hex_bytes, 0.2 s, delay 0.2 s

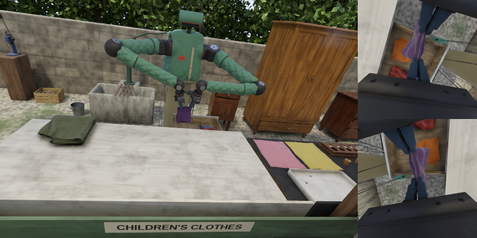R 97 628 1329, 20 96 21, 24 16 -96, 5. L 176 627 1348, -24 97 10, -24 -16 96, 4. Base. Camera 1565, 6 48 87, 99 -12 0

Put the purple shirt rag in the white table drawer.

8C26C990E8487F2887F186E090A8947747F6845F13800800800
